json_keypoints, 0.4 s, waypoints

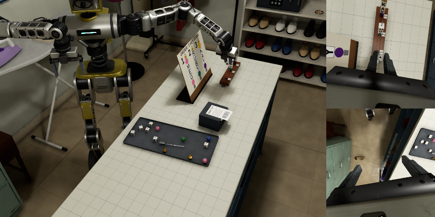R 357 -69 332, 0 0 -100, 0 100 0, 110. L 56 735 154, -38 26 -89, 57 82 -1, 17. Base. Camera 1580 311 1113, -77 2 -64, 6 100 -4
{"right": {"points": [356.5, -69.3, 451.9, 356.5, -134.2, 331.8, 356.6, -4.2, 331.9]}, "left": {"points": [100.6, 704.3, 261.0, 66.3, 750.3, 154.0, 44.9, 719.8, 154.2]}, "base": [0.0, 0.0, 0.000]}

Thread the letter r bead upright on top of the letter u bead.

{"right": {"points": [356.6, -69.2, 451.9, 356.6, -134.2, 331.9, 356.7, -4.2, 331.9]}, "left": {"points": [35.9, 748.2, 266.2, -7.6, 786.5, 160.0, -21.1, 758.3, 160.0]}}
